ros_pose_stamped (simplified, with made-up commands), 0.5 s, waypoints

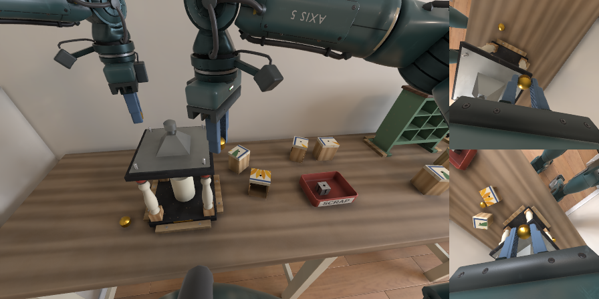R 393 -33 252, -1 -1 -100, -88 48 1, 25. L 527 151 250, 0 1 -100, 97 23 0, 25. Base. Head -7 39. Camera 115 -11 457, 77 -9 -63, -12 -99 0
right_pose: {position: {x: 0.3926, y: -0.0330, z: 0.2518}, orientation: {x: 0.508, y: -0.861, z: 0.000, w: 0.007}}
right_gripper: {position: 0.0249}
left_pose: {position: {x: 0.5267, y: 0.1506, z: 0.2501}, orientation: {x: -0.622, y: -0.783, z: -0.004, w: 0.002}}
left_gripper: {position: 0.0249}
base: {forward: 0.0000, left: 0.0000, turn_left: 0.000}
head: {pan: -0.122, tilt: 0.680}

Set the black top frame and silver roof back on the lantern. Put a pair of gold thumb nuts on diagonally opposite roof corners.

right_pose: {position: {x: 0.4005, y: 0.0113, z: 0.2385}, orientation: {x: 0.527, y: -0.850, z: -0.001, w: 0.003}}
right_gripper: {position: 0.0195}
left_pose: {position: {x: 0.5372, y: 0.1225, z: 0.2388}, orientation: {x: -0.480, y: -0.877, z: -0.005, w: 0.004}}
left_gripper: {position: 0.0189}
base: {forward: -0.0001, left: -0.0001, turn_left: 0.000}
head: {pan: -0.120, tilt: 0.680}
